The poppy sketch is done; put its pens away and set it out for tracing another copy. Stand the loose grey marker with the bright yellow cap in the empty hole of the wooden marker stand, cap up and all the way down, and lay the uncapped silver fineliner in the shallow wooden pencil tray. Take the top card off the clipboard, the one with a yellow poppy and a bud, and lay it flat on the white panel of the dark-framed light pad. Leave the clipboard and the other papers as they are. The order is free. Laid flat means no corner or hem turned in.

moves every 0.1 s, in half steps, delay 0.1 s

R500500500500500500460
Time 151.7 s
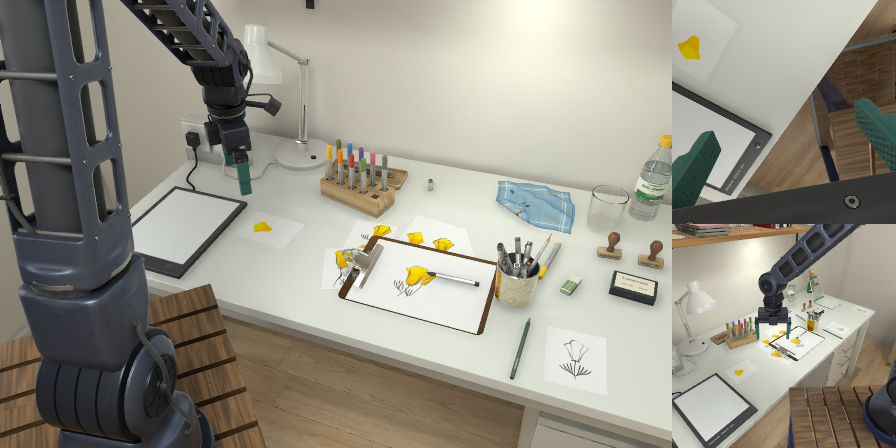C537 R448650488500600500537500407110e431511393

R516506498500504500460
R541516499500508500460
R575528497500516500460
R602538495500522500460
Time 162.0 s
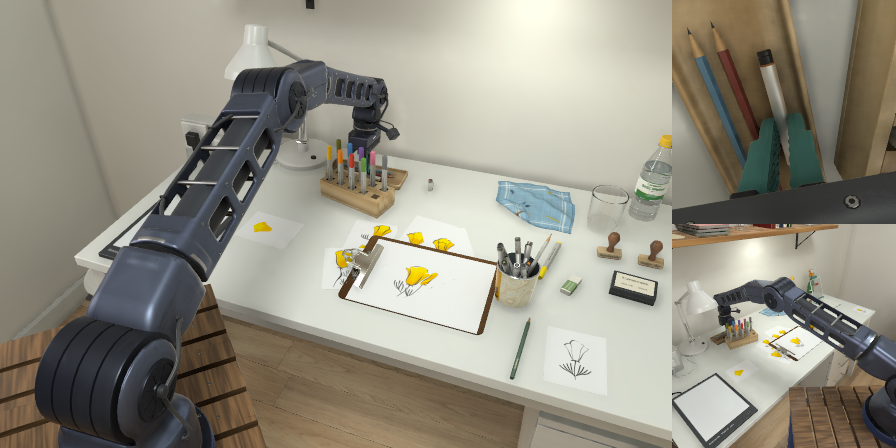C537 R514713587494599487460486409018e468610488

hold
R500486502
R501456506
R504420509
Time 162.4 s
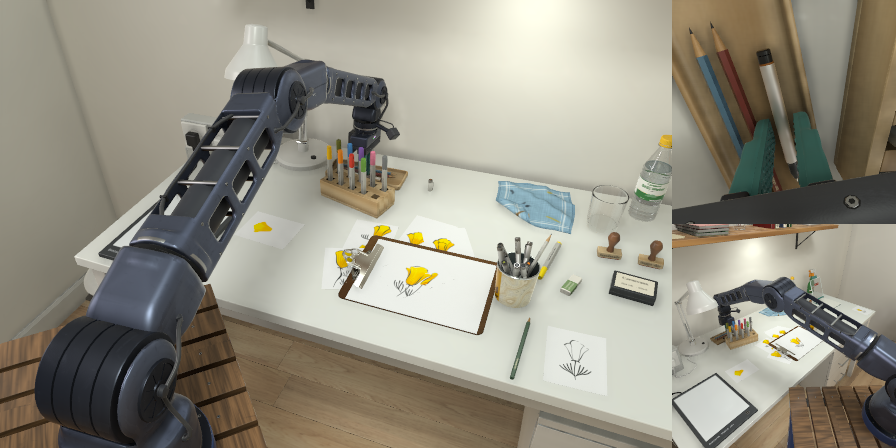C537 R514712587494599487460486409017e468610488

R507388515
R511370514506500499500
R519360512513500495500
R531366499523498491500
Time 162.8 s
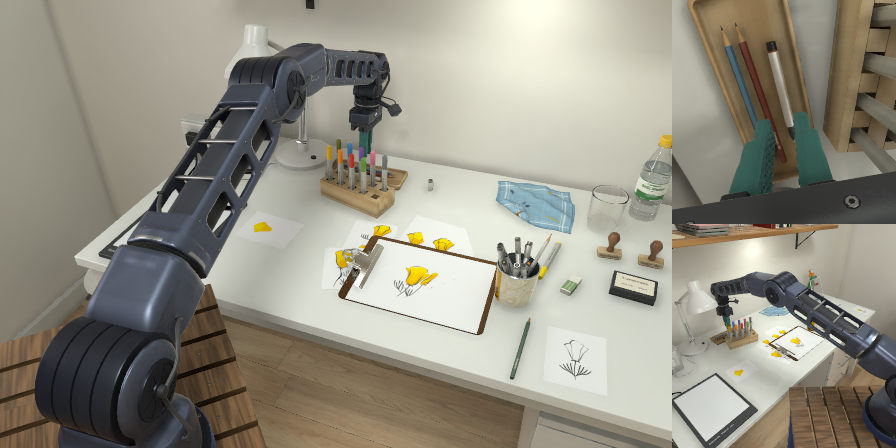C537 R515694589495599489460488409017e468604486

R549376481530492487500
R565404452530482487500
R579440423520472489500e512376427
R586474400511464493500
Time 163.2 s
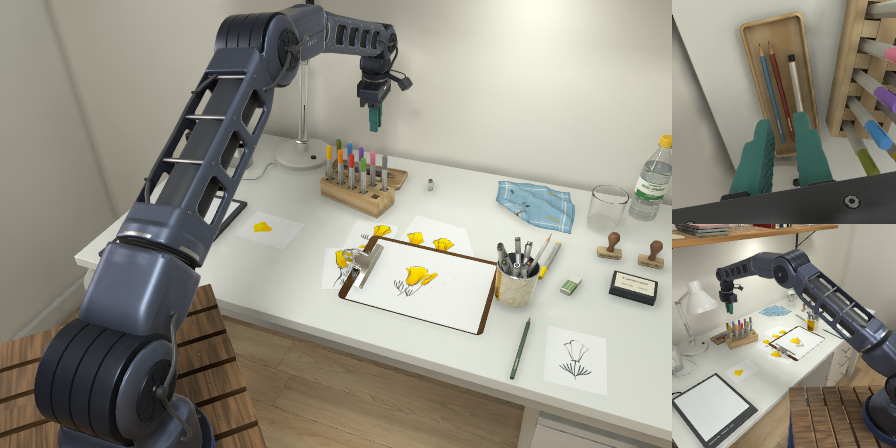C537 R524675585502600504465505406017e467583478

R588492392503458495500
R593498387501456496500
R589500387499456496500
R591502387499456496500
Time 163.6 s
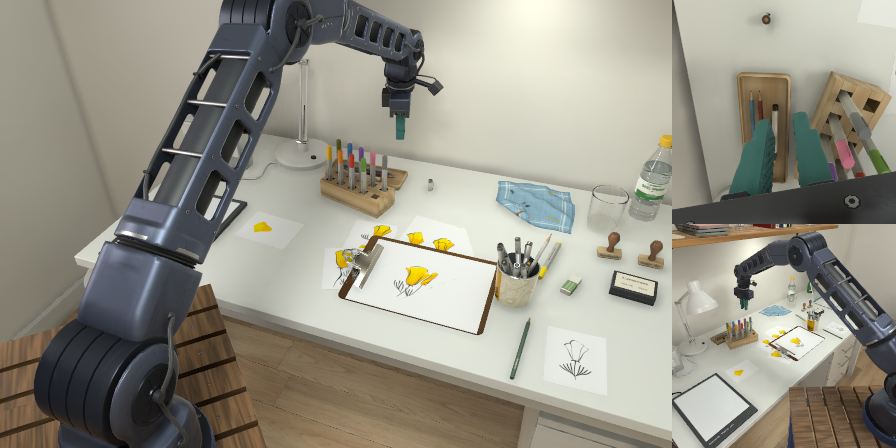C537 R538673567503600508488508401017e473568466

R589502387499456496500
R589500387501456496500
R589502385499458496500
R589502385498458498500
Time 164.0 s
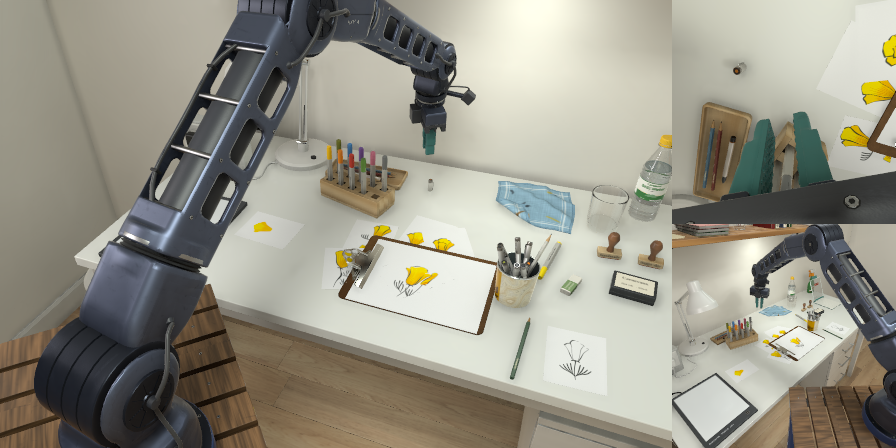C537 R553674549504600509514508401017e482561455

R591504385496458499500
R591504385494456501500
R589506385493456504500
R589508385491456504500
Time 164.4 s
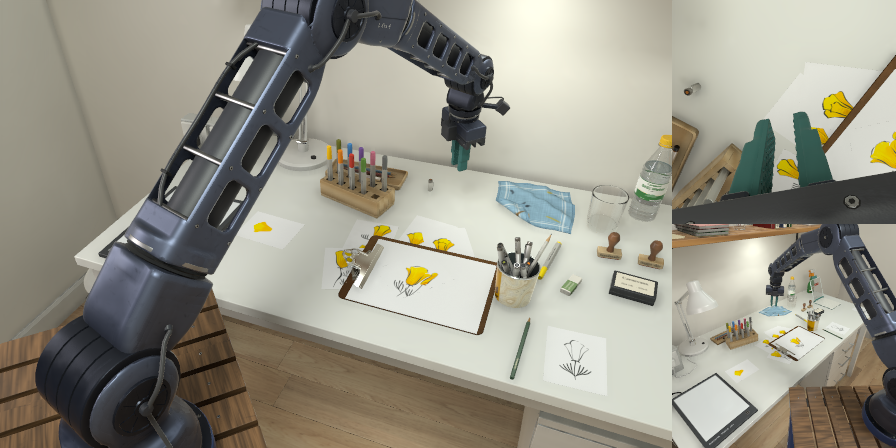C537 R568674530502600507537506407017e492557444

R589506385489456505500
R589506385489456505500
R588506383489458507500
R588508383491458506500
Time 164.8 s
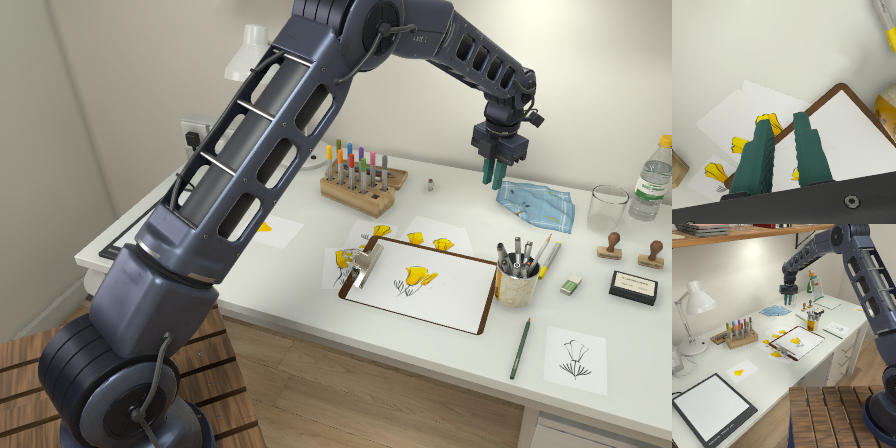C537 R583675511498600501560502420017e503557435

R589506385491458506500
R582506393491460504500
R573506405491464504500
R552504431494474501500
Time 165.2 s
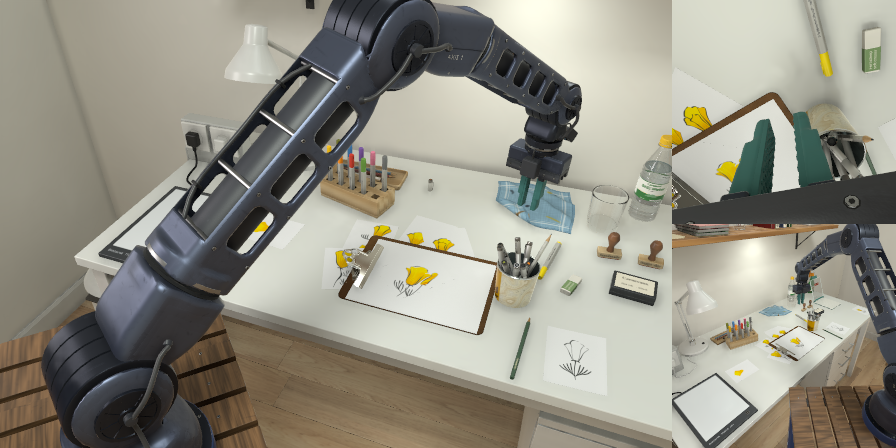C537 R597677492495600496577501436017e513560426

R531502458496484501500
hold
hold
hold
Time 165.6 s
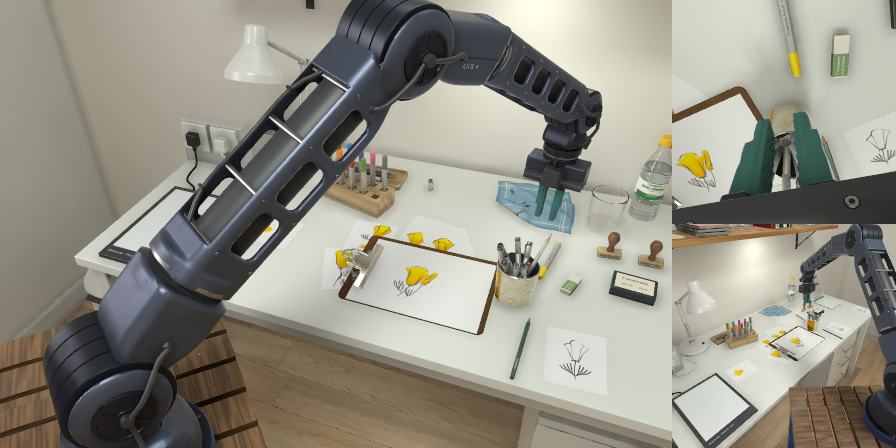C537 R603677485495600493583500444017e517561422

hold
R508526498500502500509
R515556495
R523594491
R524612488
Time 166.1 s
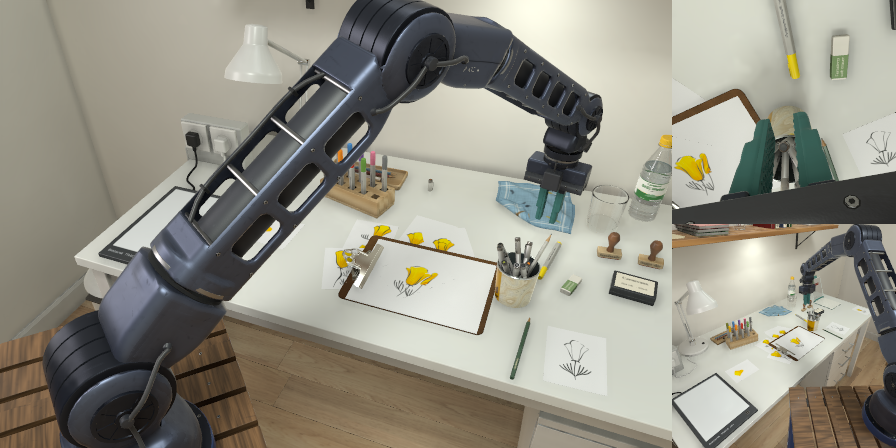C537 R604680485495600493582500443021e518563422

R521622491
R513620495
R506604499
R500586500
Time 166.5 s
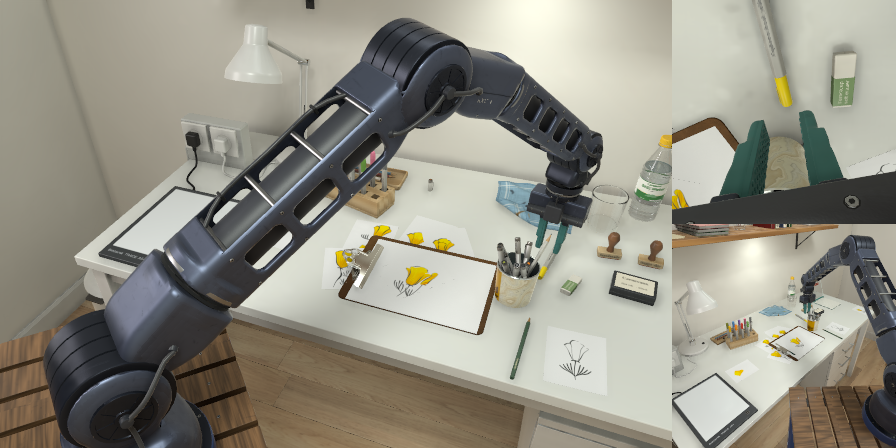C537 R607699483495600493582500443026e525574425

R500566500
R498554500
R500534500
hold
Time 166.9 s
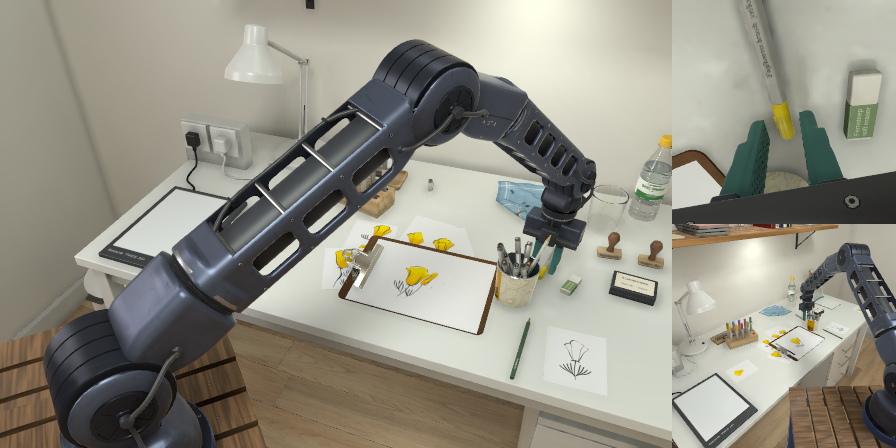C537 R607712483495600493582500443026e528581427

hold
hold
R500500500500500500474
hold
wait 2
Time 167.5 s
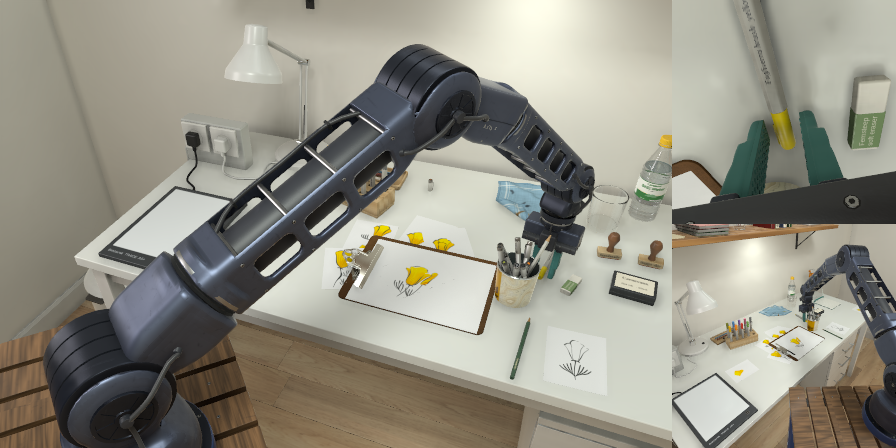C537 R607714483495600493582500443026e528582427

hold
hold
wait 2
R501472504
R504440507
